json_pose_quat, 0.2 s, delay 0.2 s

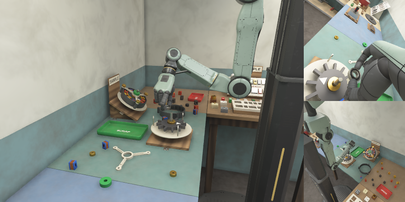R 392 109 157, 2 0 -100, 16 99 0, 16, tips 22 32 129, 24 79 130, 8 54 76, -13 51 67. Base. Camera 204 1029 512, 26 -91 -32, -96 -27 0
{"arm": {"position": [0.392, 0.109, 0.157], "rotation": [0.008, 0.079, 0.997, 0.001], "gripper": 0.016, "thumb": [0.022, 0.032, 0.129], "index": [0.024, 0.079, 0.130], "middle": [0.008, 0.054, 0.076], "ring": [-0.013, 0.051, 0.067]}, "base": [0.000, 0.000, 0.000]}

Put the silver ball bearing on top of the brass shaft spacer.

{"arm": {"position": [0.370, 0.099, 0.140], "rotation": [0.001, 0.054, 0.999, 0.000], "gripper": 0.000, "thumb": [0.023, 0.040, 0.126], "index": [0.025, 0.070, 0.126]}}
